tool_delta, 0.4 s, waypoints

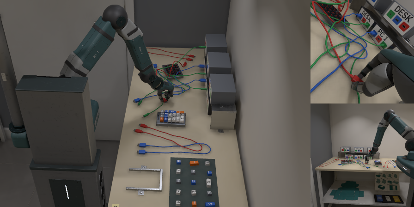R 54 1169 1593, -3 100 9, 88 -1 47, 4, tips 18 32 125, 16 58 126, 7 44 66. Base. Camera 1184, 0 60 80, 100 0 0

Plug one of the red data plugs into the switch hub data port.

R502498502498465449496t497509498i501491497m500500500 B500500500
